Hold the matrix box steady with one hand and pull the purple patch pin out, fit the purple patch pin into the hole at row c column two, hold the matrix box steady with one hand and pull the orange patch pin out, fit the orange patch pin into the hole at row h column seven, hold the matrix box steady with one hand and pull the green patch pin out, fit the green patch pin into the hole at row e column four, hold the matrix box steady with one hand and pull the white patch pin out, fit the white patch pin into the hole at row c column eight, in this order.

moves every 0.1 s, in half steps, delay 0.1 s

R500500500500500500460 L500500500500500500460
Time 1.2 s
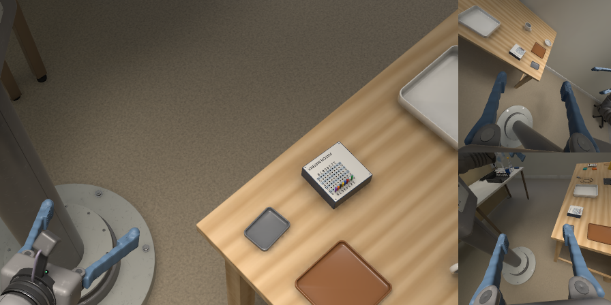C561 R443747358529549582594501466124e370779310 L473731461547565441448466422124e439733570

R506500503498500502460 L506500497502502500460
R515500506494502501460 L515502494506504503460
R536504515487506504500 L536506485511508506500
R559506526481510507460 L558512478519512509460
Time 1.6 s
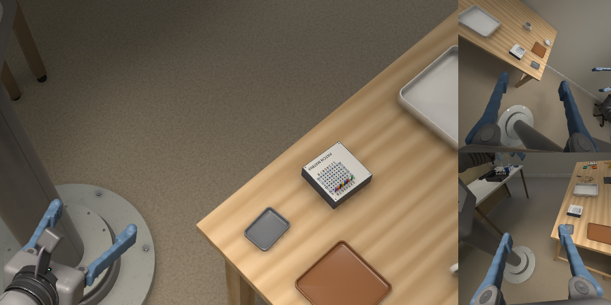C561 R445747359529552580594501465084e372777309 L475731460545568441446468422089e441732569

R586512538472512510472 L583526471527518510460
R607516547466516514500e596422459 L601540467533522511460
R618522550464518515500e612414465 L612554465535526511460
R622526551466520514500e622420482 L614564465533528511460
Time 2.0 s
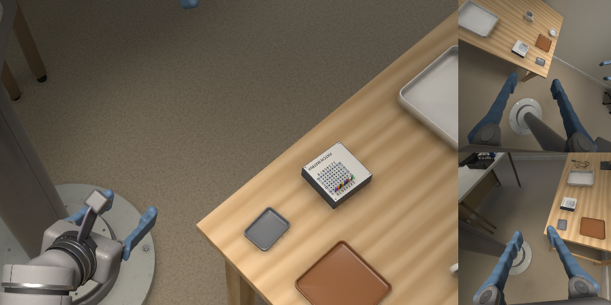C561 R461750366530568567591502458056e387765302 L490737455533580450439477424055e452727558

R622532549470520512500e625436503 L613574467529528506475
R622536551474520511500e628456524 L609580468524528501500
R622540553479520509500e626476541 L607586470518528498500
R622544553483520508500e616490554 L603590470511530495500
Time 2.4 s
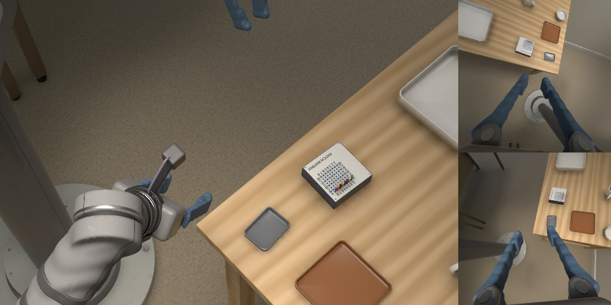C561 R481756374529581551586501448056e408755304 L509750449522588458427486433030e460725545

R620548553489520505500e602506562 L599596469503530490500
R618552552494520501500e588518566 L595600467496528487500
R616556554498520498500e571530568 L591604466488528482500
R614562554503518494500e557542570 L588606464481528479500
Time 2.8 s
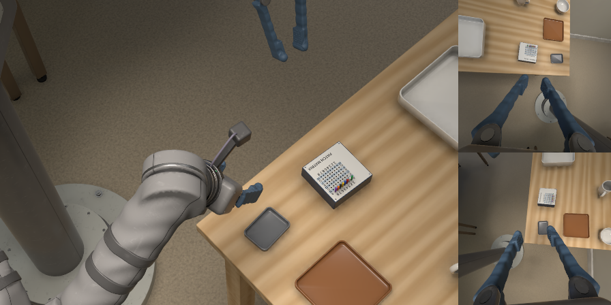C561 R501764383532584543579501439056e425757315 L525766443518587455416490447030e464732536

R614566554507518491500e541550570 L582610463473528476500
R610572553512520487500e526552560 L574610462469526478500
R608576553517520482500e512562560 L566606461465524477500
R604580553519520478500e499576566 L555600463463522477500
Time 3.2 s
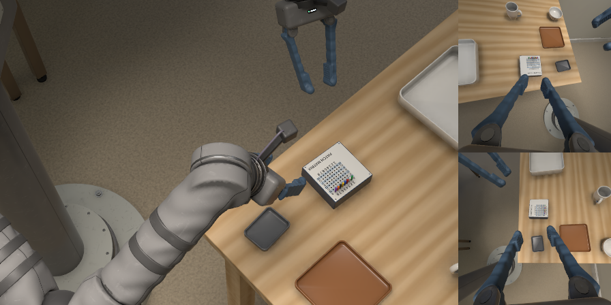C561 R520776391541580544573501431056e431765325 L538784437519577438407493463030e462747529

R598584550522518475500 L545594464465520477500
R591586547524518473500 L537586469466516479500
R579586541522518473500 L528576470472512482500
R568584537522518475500 L522568473480508487500
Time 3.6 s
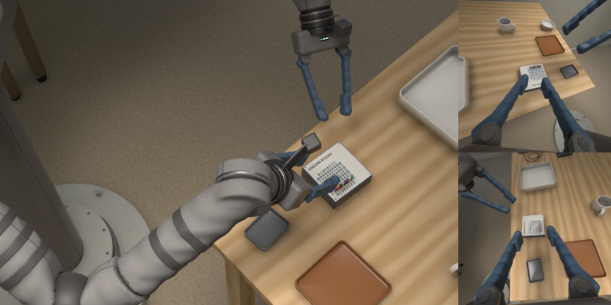C561 R536790399555567549566501425056e429779338 L545799431519561423403498475030e460760521

R554576532517514478500 L515560476487504492500
R543570526 L511550479
R532558520505506491500 L508538483
R524548515e497522538 L506526489
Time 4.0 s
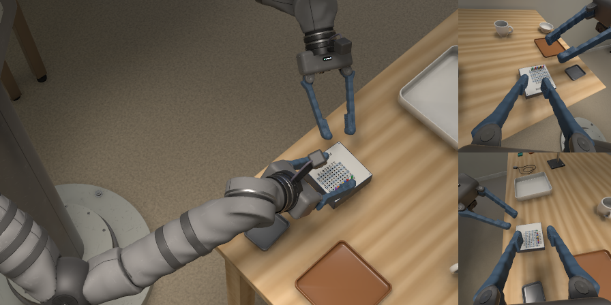C561 R544802404564558550562500421056e426787347 L547808427519556419403499477030e459764514

R515538510e498516530 L503516492
R509526507
R505516505
hold
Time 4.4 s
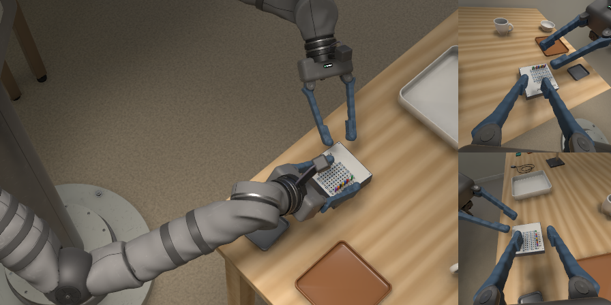C561 R546807406565557550561500421056e426789351 L548810426519556419403500477030e459764512

hold
hold
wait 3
R502508500500500500460 L501508494500500500484
R502516500500500500460 L504516488
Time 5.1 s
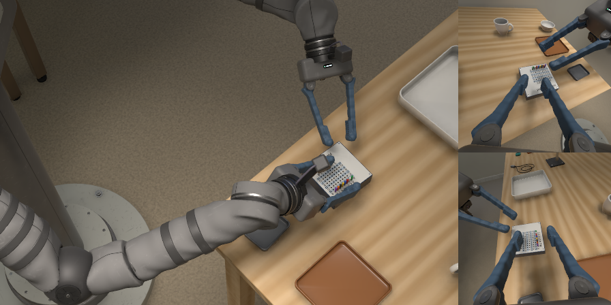C561 R546807406565557550561500420056e426789351 L548810426519556419403500477030e459764512

R502526498500500500460 L507526481
R502528498 L509530481
R502528498500500500460 L506534487
R500524500 L503534492
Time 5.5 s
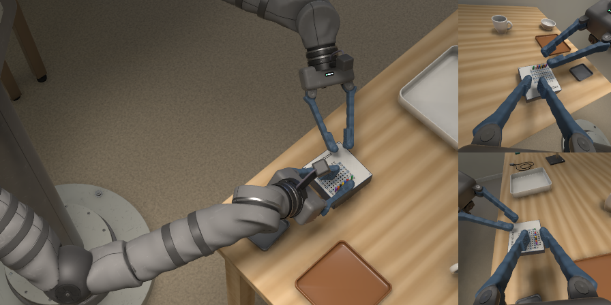C561 R547812406565557550561500420016e425790352 L549815423519556419403499477014e460764506

R500518500 L498532500
L498526502
R500504500 L495524503
L495528505
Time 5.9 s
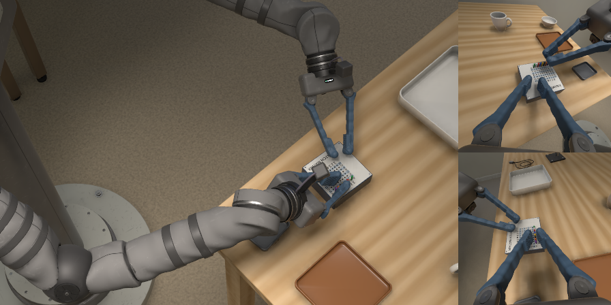C561 R547814406565557550561500421009e425791353 L549817423519555419403500477014e459765504

L495530505
hold
L495532505
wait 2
R502502500
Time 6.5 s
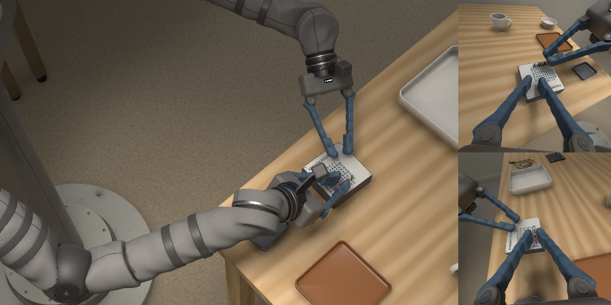C561 R547814406565557550561500420009e424791353 L549817423520554418403500477014e459765504

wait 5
R502502500
hold
hold
R502506500
R502510498
R502512498
R502510498
hold
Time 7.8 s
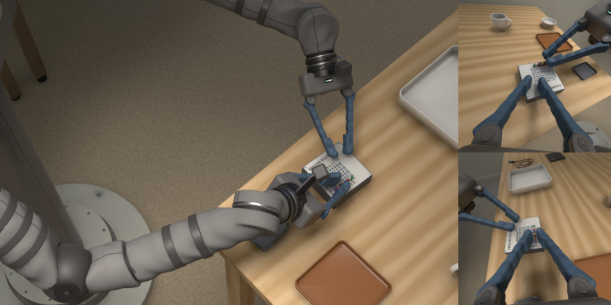C561 R547815405565557550561500420009e424791353 L549817423520554418403500477014e459765504

hold
R500502500
R500502500500500500491
hold
hold
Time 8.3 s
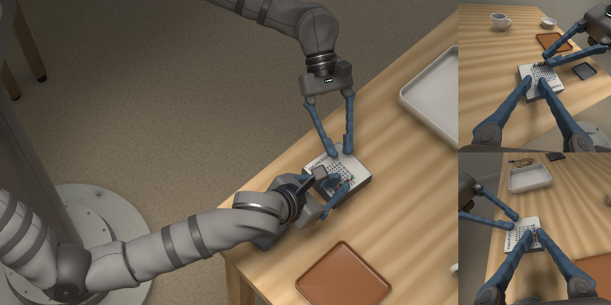C561 R547816405565557550561500420009e424791353 L549817423520554418403500477014e459765504

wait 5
R502498500
R502494500
R502488500
R502482500
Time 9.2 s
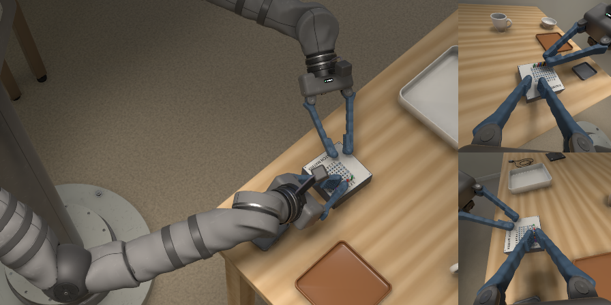C561 R547815405565557550561500420002e424791353 L549817423519554418403500477014e459765504

R502476500
R502474500
R502476500
R502476500
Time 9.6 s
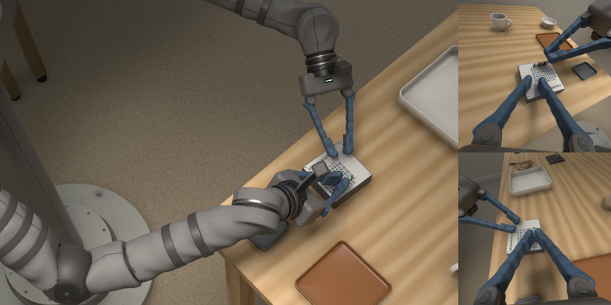C561 R547811406565557550561500420002e425790352 L549817423520554418403500477014e459765504

R502476498
R502478500
R507486507
R514494518
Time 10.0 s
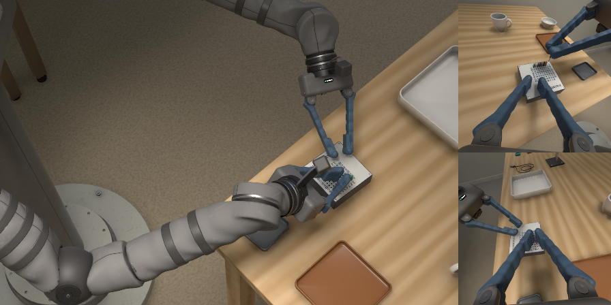C561 R547807406565557550561500420002e426789351 L549817423520554418403500477014e459765504

R522500529e520496531
R525504536
R525508536
R520514529
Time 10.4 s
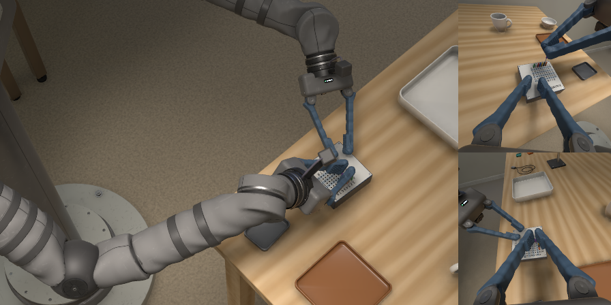C561 R550807410565557550561500421002e430788356 L549817423520554418403500477014e459765504

R514520518
R507524507
R504520503
hold
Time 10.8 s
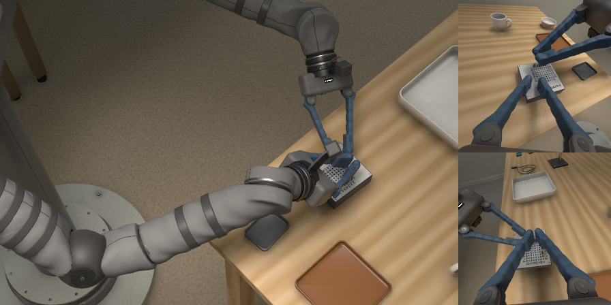C561 R552809413565557550561500421002e431788359 L549817423520554418403500477014e459765504

R502508500
hold
hold
hold
